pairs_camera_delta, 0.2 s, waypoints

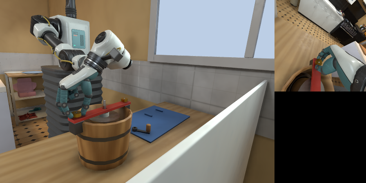R -178 60 442, -5 97 23, -85 8 -53, 19, tips 16 29 124, 24 63 125, 5 62 125, -10 43 56, -22 42 51. Base. Camera 366, 4 -97 -23

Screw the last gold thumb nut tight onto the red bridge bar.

position x=+0 y=-1 z=-1 rotation rx=+0.5 ry=-9.1 rz=-2.2 grip=-13 thumb thumb_x=+1 thumb_y=+3 thumb_z=-1 index index_x=+0 index_y=-2 index_z=-1 middle middle_x=+1 middle_y=-1 middle_z=+0 ring ring_x=+0 ring_y=+0 ring_z=+0 little little_x=+1 little_y=+0 little_z=+0 | base forward=+0 left=+0 turn_left=+0.0
